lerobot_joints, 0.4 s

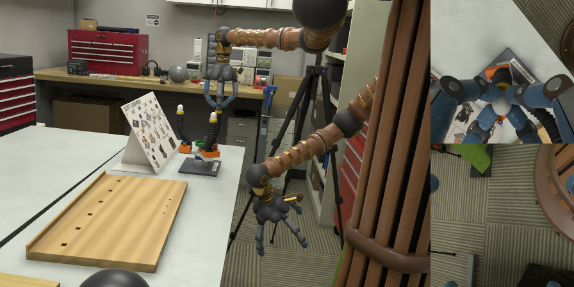R joints 5 36 -106 80 35 -103 -6, 361 16 619, 5 -52 -85, -13 84 -52, 195, tips 0 -110 179, 109 0 179, 0 109 179, -109 0 179. L joints -49 80 89 71 -80 -88 33, 803 49 1006, 0 0 -100, -58 -82 0, 19, tips 0 18 174, 18 2 174, 0 -21 176, -18 1 174. Torso joints 412. Base. Camera -601 907 1311, 82 -50 -28, -50 -86 7
{"right_j1.pos": 4.5, "right_j2.pos": 35.9, "right_j3.pos": -106.0, "right_j4.pos": 79.6, "right_j5.pos": 34.6, "right_j6.pos": -103.5, "right_j7.pos": -5.9, "right_grip.pos": 100, "right_thumb_x.pos": 0.0, "right_thumb_y.pos": -109.6, "right_thumb_z.pos": 178.9, "right_index_x.pos": 109.4, "right_index_y.pos": 0.0, "right_index_z.pos": 179.0, "right_middle_x.pos": 0.0, "right_middle_y.pos": 109.4, "right_middle_z.pos": 179.0, "right_ring_x.pos": -109.4, "right_ring_y.pos": 0.0, "right_ring_z.pos": 179.0, "left_j1.pos": -49.2, "left_j2.pos": 80.0, "left_j3.pos": 88.6, "left_j4.pos": 71.0, "left_j5.pos": -80.0, "left_j6.pos": -87.9, "left_j7.pos": 32.9, "left_grip.pos": 10, "left_thumb_x.pos": 0.0, "left_thumb_y.pos": 18.1, "left_thumb_z.pos": 173.6, "left_index_x.pos": 18.3, "left_index_y.pos": 1.7, "left_index_z.pos": 174.2, "left_middle_x.pos": 0.4, "left_middle_y.pos": -20.5, "left_middle_z.pos": 175.7, "left_ring_x.pos": -18.5, "left_ring_y.pos": 1.1, "left_ring_z.pos": 174.0, "t1.pos": 411.9, "forward.pos": 0.0, "left.pos": 0.0, "turn_left.pos": 0.0}

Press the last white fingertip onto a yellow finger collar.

{"right_j1.pos": 4.6, "right_j2.pos": 35.8, "right_j3.pos": -106.0, "right_j4.pos": 79.6, "right_j5.pos": 34.5, "right_j6.pos": -103.5, "right_j7.pos": -5.9, "right_grip.pos": 100, "right_thumb_x.pos": 0.0, "right_thumb_y.pos": -109.6, "right_thumb_z.pos": 178.9, "right_index_x.pos": 109.4, "right_index_y.pos": 0.0, "right_index_z.pos": 179.0, "right_middle_x.pos": 0.0, "right_middle_y.pos": 109.4, "right_middle_z.pos": 179.0, "right_ring_x.pos": -109.4, "right_ring_y.pos": 0.0, "right_ring_z.pos": 179.0, "left_j1.pos": -49.3, "left_j2.pos": 80.3, "left_j3.pos": 88.2, "left_j4.pos": 71.5, "left_j5.pos": -80.1, "left_j6.pos": -88.4, "left_j7.pos": 32.6, "left_grip.pos": 2, "left_thumb_x.pos": 0.0, "left_thumb_y.pos": 3.0, "left_thumb_z.pos": 164.6, "left_index_x.pos": -3.7, "left_index_y.pos": 8.1, "left_index_z.pos": 159.2, "left_middle_x.pos": -0.6, "left_middle_y.pos": -17.2, "left_middle_z.pos": 174.0, "left_ring_x.pos": 4.3, "left_ring_y.pos": 7.0, "left_ring_z.pos": 158.4, "t1.pos": 412.0, "forward.pos": 0.0, "left.pos": 0.0, "turn_left.pos": 0.0}
